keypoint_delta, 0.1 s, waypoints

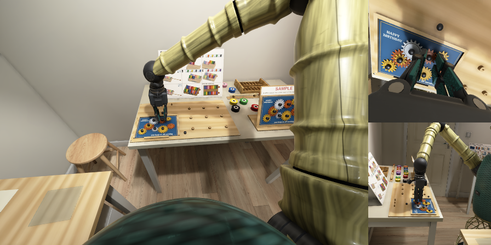R -119 445 505, 1 100 -1, 99 0 15, 23. Camera 1300, 0 70 71, 100 0 0

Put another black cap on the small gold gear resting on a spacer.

R490500575501500497500500503
